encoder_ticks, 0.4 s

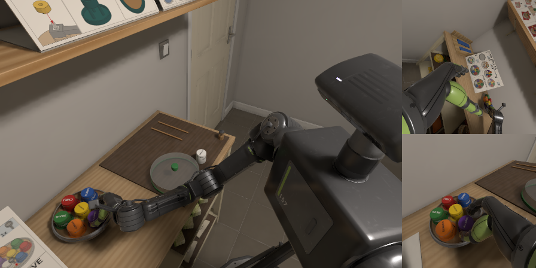R joints 35 8 -28 80 -29 -92 127, 631 -247 60, 68 -5 -73, -8 -100 0, 54, tips 16 12 124, 24 82 126, 7 81 125, -10 41 64, -21 39 58. L joints -1 28 45 134 79 -79 81, 393 307 299, 45 -89 -9, -84 -45 30, 96, tips 15 12 123, 21 -106 124, 4 -106 125, -13 -107 122, -28 -104 102. Torso joints 473. Base. Camera 404 241 795, -19 -74 -64, -98 21 4
2449,2144,1726,2956,1713,1003,3495,54,16,12,124,24,82,126,7,81,125,-10,41,64,-21,39,58,2033,2367,2560,3577,2948,1146,2965,96,15,12,123,21,-106,124,4,-106,125,-13,-107,122,-28,-104,102,473,0,0,2048

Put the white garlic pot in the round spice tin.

2340,2292,1788,3234,1881,992,3325,55,16,13,124,24,82,126,7,82,125,-10,40,66,-21,39,59,2034,2368,2560,3577,2948,1146,2966,96,15,12,123,21,-106,124,4,-106,125,-13,-107,122,-28,-104,102,472,0,0,2048
